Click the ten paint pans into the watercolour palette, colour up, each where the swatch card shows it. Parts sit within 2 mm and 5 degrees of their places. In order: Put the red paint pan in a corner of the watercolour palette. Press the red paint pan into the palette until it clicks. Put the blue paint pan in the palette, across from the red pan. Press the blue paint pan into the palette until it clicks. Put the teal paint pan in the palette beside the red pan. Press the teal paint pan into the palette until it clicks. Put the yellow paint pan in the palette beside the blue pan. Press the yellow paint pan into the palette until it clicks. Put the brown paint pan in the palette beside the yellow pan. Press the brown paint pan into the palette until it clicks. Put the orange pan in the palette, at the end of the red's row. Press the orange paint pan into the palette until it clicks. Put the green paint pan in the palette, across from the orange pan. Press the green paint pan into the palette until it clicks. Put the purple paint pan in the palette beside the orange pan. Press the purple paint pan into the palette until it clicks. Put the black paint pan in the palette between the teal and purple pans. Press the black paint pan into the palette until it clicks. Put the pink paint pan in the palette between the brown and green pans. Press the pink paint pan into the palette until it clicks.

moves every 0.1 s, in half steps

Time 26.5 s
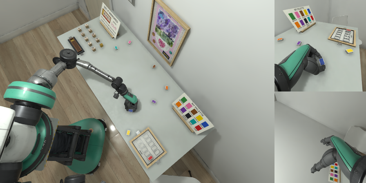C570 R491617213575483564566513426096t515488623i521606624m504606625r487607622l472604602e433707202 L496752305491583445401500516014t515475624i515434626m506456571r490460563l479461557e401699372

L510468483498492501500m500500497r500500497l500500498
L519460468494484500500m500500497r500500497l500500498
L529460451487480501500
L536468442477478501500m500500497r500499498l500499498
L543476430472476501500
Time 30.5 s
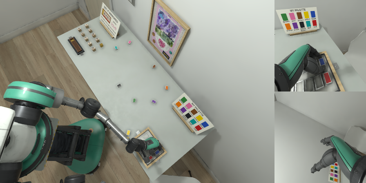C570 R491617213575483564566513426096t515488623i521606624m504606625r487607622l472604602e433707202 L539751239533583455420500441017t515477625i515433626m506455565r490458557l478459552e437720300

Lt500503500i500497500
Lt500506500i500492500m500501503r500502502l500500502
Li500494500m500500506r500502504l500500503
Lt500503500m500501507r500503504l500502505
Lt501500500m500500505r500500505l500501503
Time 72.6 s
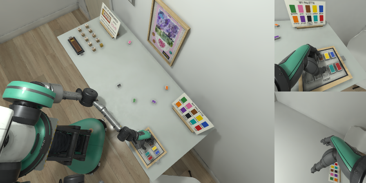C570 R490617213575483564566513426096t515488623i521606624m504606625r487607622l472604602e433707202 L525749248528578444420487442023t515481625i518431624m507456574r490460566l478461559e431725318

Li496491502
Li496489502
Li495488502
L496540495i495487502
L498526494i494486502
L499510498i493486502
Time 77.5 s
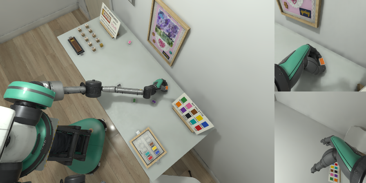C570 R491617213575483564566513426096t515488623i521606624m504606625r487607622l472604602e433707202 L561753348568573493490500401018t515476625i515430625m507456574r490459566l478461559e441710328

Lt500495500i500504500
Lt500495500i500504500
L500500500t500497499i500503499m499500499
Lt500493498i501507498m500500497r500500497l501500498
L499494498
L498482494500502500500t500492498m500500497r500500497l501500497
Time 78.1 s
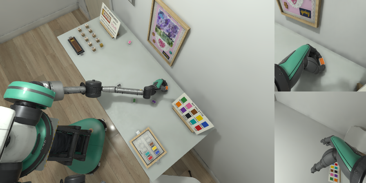C570 R491617213575483564566513426096t515488623i521606624m504606625r487607622l472604602e433707202 L561752347568573493490500401014t515473624i516432625m507456572r490460564l479461557e441711328

L491470482500506500500t500493498i500505499m500500497r500500497e484508524
L479464465501512497500t500496499i500504499m500500497r500500497l500500498
L466464445499516492500m500500497r500499498l500499498
L455468428497520482500
L448474416495524476500t501495499
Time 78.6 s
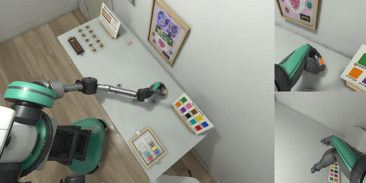C570 R491617213575483564566513426096t515488623i521606624m504606625r487607622l472604602e433707202 L554744335572567484478500403014t515473624i515432625m507456567r490459560l479460554e432717335

L445482408494526474500i501505499e433540536
L445486404493526479500t501494499i501506499r500499499e441530529
L444490402494526485500t501493499i501507499m500500499r500499498l500500499e450524521
L446492401496528491500t500493499m500500498e460520512
L446496401498528496500r500500498l500499499e469516509
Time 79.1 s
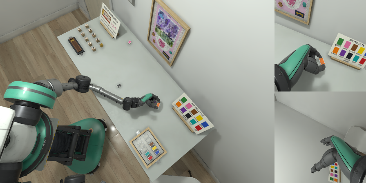C570 R491617213575483564566513426096t515488623i521606624m504606625r487607622l472604602e433707202 L540741309575556464456501410014t515473624i515432625m507456566r490458559l478459553e418725342

L446498401499526498500l500499499e476512504
L446500401500526500500m500500499e479510502
L446502401501526502500e486510497
L448504400502526506500t500495499i500505499e493510494
L448506400506526510500t500496499i500504499m500500501r500500501l501501501e502508488
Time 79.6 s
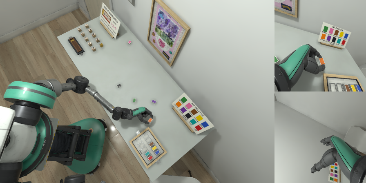C570 R491617213575483564566513426096t515488623i521606624m504606625r487607622l472604602e433707202 L526741284564558449438500422014t515473625i515432625m507456565r490458558l478459553e414728341

L450506400512528512500t501496499m500500502e510504483
L450510400515526515500r500500502l500501501e518502475
L451514403518526517500m500500502l500500501e522502469
L456518414515522515500e520504470
L463522431511520511500
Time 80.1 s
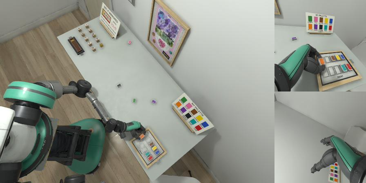C570 R491617213575483564566513426096t515488623i521606624m504606625r487607622l472604602e433707202 L513745260544572446423500437014t515473624i515432625m507456567r490458560l478459554e418729335

L473524451504514505500
L486522471501510502500
L492518486
hold
hold
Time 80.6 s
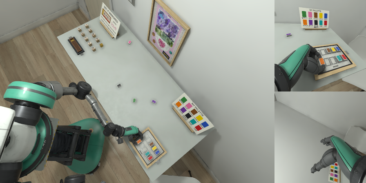C570 R491617213575483564566513426096t515488623i521606624m504606625r487607622l472604602e433707202 L510749255540573444419500442014t515473624i515432625m507456567r490458560l478459554e417731332

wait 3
L500502500
L498504501500498500500
L498508501
L500508500t499496499
L500510500
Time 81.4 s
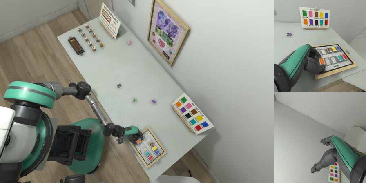C570 R491617213575483564566513426096t515488623i521606624m504606625r487607622l472604602e433707202 L510751255540573445419500441014t515473624i515432625m507456567r490458560l478459554e417731332

L500508500
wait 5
Lt500498500i500502500
Lt499500500i500501500
Lt500501500i500499500
Lt500502500i500498500
Lt500502500i500497500
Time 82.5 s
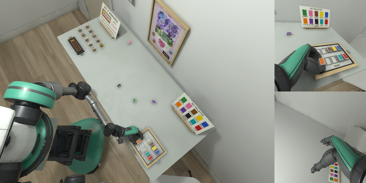C570 R491617213575483564566513426096t515488623i521606624m504606625r487607622l472604602e433707202 L510752255540573445419500441017t515475624i515430625m507456568r490458560l478459554e416731332

L500500500t500503500i500497500
Lt499507500i500496500m500500502r500500502l500500502
Lt499507500m500500504r500502503
Lt499506500m500500505r500502503
Lt499504500i500499500r500501503l500500502
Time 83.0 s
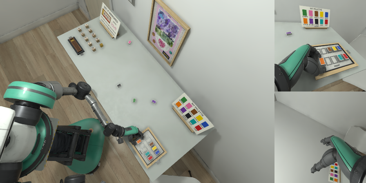C570 R491617213575483564566513426096t515488623i521606624m504606625r487607622l472604602e433707202 L510752255540573445419500441026t515482624i515426625m507456572r490460563l478459556e416731332

L500492500m500500502
L500480500m500500501r500500502
L499470498t500501500m500500501l500500501
L497470497499500503500t500498500l501501502
L489476494496500506500
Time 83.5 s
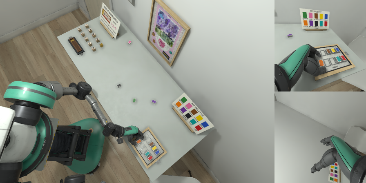C570 R491617213575483564566513426096t515488623i521606624m504606625r487607622l472604602e433707202 L509747254540573444419499441027t515483624i515425625m507456574r490460566l479460559e417731332

L479484487491500510500
L476494484488500514500e503500497
L479500485487500516500
L485510491491500515500
L494520496
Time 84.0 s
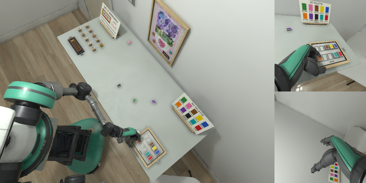C570 R491617213575483564566513426096t515488623i521606624m504606625r487607622l472604602e433707202 L504746251532572438420485441026t515482624i515425625m507456574r490460566l479461559e418731331

L500528500
L503530501
L501538502
L500542500i498496501
L499544498
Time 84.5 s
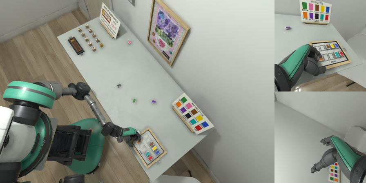C570 R490617213575483564566513426096t515488623i521606624m504606625r487607622l472604602e433707202 L505749252534570438420487441022t515482624i518433624m507456574r490460566l479461559e416732331

Li497491502
Li496488502
Li495486503
Li494485503
L498536496i494484502
L498526496i493482502
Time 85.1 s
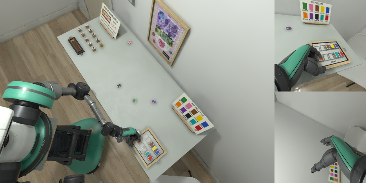C570 R490617213575483564566513426096t515488623i521606624m504606625r487607622l472604602e433707202 L505749252535570438420487441022t515482624i518432625m507456574r490460566l479461559e416732331

L499508498i493481501
L499486509501494508500i492481500
L501468523500488504500i492483499e507492506
L498460546496478495500i494488499e491494521
L494462563490472487500i500506500
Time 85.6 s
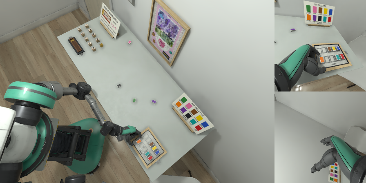C570 R492617212575483564566514426096t515488623i521606624m504606625r487607622l472604602e433707202 L505745254536571440423485437032t515482624i512413626m507456574r490460566l479461559e416731333

L489476574489470483500i502512500
L490484576488468481500i503511500
L492492581493466483500i502506500e453502533
L494494589496464486500e459498532
L492496596501464491500e466496527
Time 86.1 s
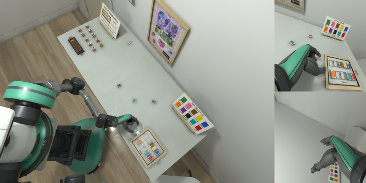C570 R491617213575483564566513426096t515488623i521606624m504606625r487607622l472604602e433707202 L503739277563559450444490418026t515482624i515425626m507456574r490460566l479461559e405732341

L491500599505462496500e472498522
L493502598508462499500e481496517
L495504597510462502500e488496512
L495508593511464511500e496496506
L497510586510466520500e509496501
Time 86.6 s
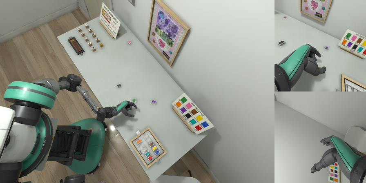C570 R491617213575483564566513426096t515488623i521606624m504606625r487607622l472604602e433707202 L502740302575561476473495404026t515482624i515425626m507456574r490460566l479461559e400731346

L499512576509470522500e516496498
L498516568509472522500
L498520557508476518500
L498522548506480515500
L500522530503486507500
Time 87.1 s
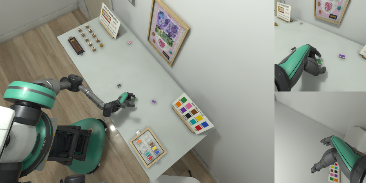C570 R491617213575483564566513426096t515488623i521606624m504606625r487607622l472604602e433707202 L501744318568573495494499400026t515482624i515425626m507456574r490460566l479461559e402730345

L499520518501492502500
L499512507500496500500
hold
hold
hold
hold
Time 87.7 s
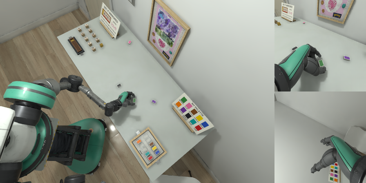C570 R491617213575483564566513426096t515488623i521606624m504606625r487607622l472604602e433707202 L501747322566575500500500400026t515482624i515425626m507456574r490460566l479461559e402731345

L501506502
L501510502500502500500
L499516503
L499518503
L499518503
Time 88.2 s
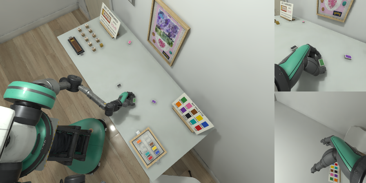C570 R491617213575483564566513426096t515488623i521606624m504606625r487607622l472604602e433707202 L501750323566575499499500400026t515482624i515425626m507456574r490460566l479461559e401731345

L500514500
hold
hold
L500500500
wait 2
L500502500t500496500i500507500e502496506
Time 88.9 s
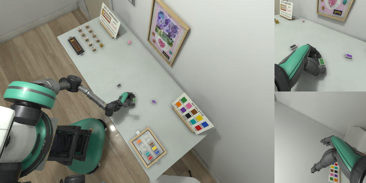C570 R491617213575483564566513426096t515488623i521606624m504606625r487607622l472604602e433707202 L501752322566575499499500400026t515482624i515425626m507456574r490460566l479461559e400731345

hold
L500502500t500496500i500507500
Lt500496500i500507500
Lt500495500i500507500
Lt500498500
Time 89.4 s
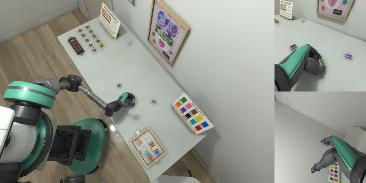C570 R491617213575483564566513426096t515488623i521606624m504606625r487607622l472604602e433707202 L501753323566575499499500400016t515477625i515435626m507456574r490460566l479461559e401731345

Lt501496499i501506498
Lt501492498i502509497m500500497r500500497l500500497
hold
L499492498500502500500t501490498i501508498m500500497r500500497
L500480496500504500500m500500497r500500497l500500498
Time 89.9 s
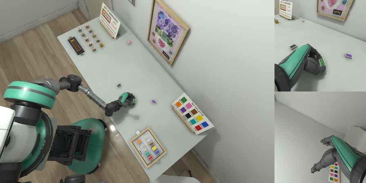C570 R491617213575483564566513426096t515488623i521606624m504606625r487607622l472604602e433707202 L501752322566575499498500400015t515477624i516436626m507456571r491460562l479460557e401731345

L504470488501510497500m500500497l500499498
L509462475500518494500i501509498m500500497r500500497l500499498
L512462460499524487500
L515468453497526477500m500500497r499499498l500499498
L517478441496528474500e493496509
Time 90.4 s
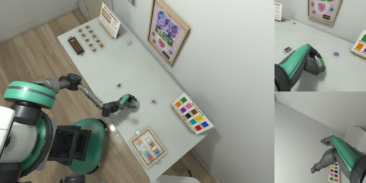C570 R491617213575483564566513426096t515488623i521606624m504606625r487607622l472604602e433707202 L504744315571569488483500401015t515476624i515436626m507456567r490460559l478459554e400730347

L521482431494530474500e498496505
L528486421495534483500m500500499r500498499e510498498
L531490413496540491500e520500492
L533494408498542496500e529500486
L534498404500542500500e536498483
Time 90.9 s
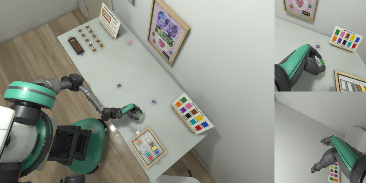C570 R491617213575483564566513426096t515488623i521606624m504606625r487607622l472604602e433707202 L512740291571559460451500413015t515476624i515436626m507456565r490458557l478459553e404730346

L535502407502540506500e545496477
L533508413507538512500e552492474
L532510420513536516500e557490470
L528512428518532518500e560486467
L524518438518528517500
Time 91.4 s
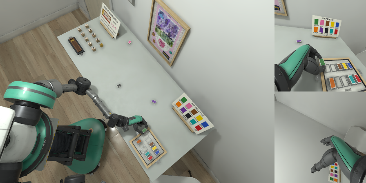C570 R491617213575483564566513426096t515488623i521606624m504606625r487607622l472604602e433707202 L519744270549570448427501432015t515476624i515436626m507456565r490458557l478459553e417728339

L520522449512524512500
L514524462508520508500
L508522477503514503500
L504518490
L501510497500502500500
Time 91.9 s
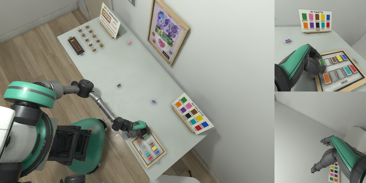C570 R491617213575483564566513426096t515488623i521606624m504606625r487607622l472604602e433707202 L521749263539575446419500441015t515476624i515436626m507456565r490458557l478459553e422727334

hold
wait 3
L501500502500498500500
L502502504
L501506502500498500500
L501510502
